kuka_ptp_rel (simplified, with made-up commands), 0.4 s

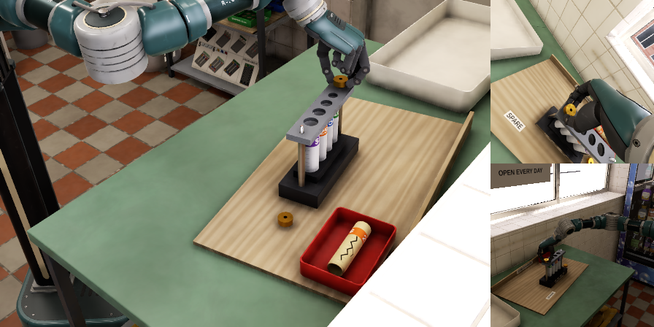R joints 84 46 -81 81 57 -72 53, 689 -242 180, -1 0 -100, 97 -25 -1, 20, tips 16 29 124, 23 64 125, 6 65 125, -10 41 57, -22 41 51. Torso joints 694. Base. Camera 529 -1220 748, -2 79 -61, 100 -1 -5

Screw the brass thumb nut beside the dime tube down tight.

PTP_REL {A1 1.12, A2 -14.19, A3 -0.57, A4 -14.82, A5 -6.52, A6 -26.78, A7 38.05}
GRIP(6.0)
SET_thumb({thumb_x -0.7, thumb_y -2.6, thumb_z 0.3})
SET_middle({middle_x 0.0, middle_y 1.4, middle_z 0.6})
SET_little({little_x -0.5, little_y 1.3, little_z -1.3})
